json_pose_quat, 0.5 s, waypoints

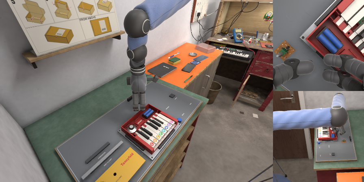R 774 -173 68, -2 4 -100, -27 96 4, 14, tips 0 -19 159, 15 18 160, -15 18 161. Camera 629 293 524, 25 -75 -60, -96 -29 -4
{"arm": {"position": [0.774, -0.173, 0.068], "rotation": [0.007, 0.137, -0.990, -0.020], "gripper": 0.014, "thumb": [0.000, -0.019, 0.159], "index": [0.015, 0.018, 0.160], "middle": [-0.015, 0.018, 0.161]}}

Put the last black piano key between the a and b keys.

{"arm": {"position": [0.808, -0.209, 0.066], "rotation": [-0.008, -0.348, -0.937, -0.030], "gripper": 0.015, "index": [0.015, 0.017, 0.160]}}
